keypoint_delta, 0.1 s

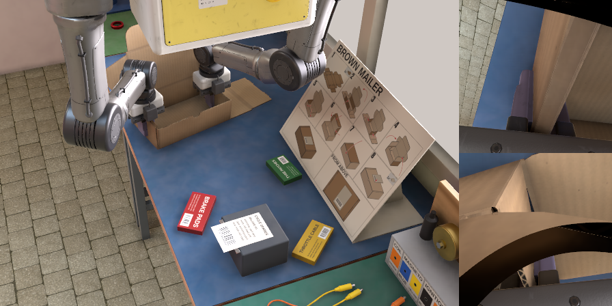R -53 1037 1413, -1 100 1, 87 0 50, 3. L -228 1024 1275, 0 100 0, 83 0 56, 9. Base. Camera 1916, 0 66 75, 100 0 0

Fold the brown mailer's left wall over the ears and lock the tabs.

R499503498506500500498500496 L503502500499500497506500503 B500500500
